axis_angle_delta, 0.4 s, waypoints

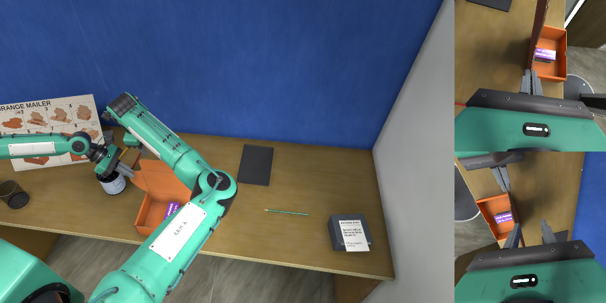R 631 76 311, 19 3 -98, 94 26 20, 44. L 578 143 180, 17 -68 -71, -97 -26 2, 2. Base. Camera 107 -496 1094, 58 29 -76, 41 -91 -4

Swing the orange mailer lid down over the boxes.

right position: 0.9 0.5 -2.6; rotation: 0.64 -0.74 -0.20 1.1
left position: 0.0 0.0 -0.1; rotation: 0.96 0.26 -0.06 0.2; gripper: 0.0
base: 0.0 0.0 0.0
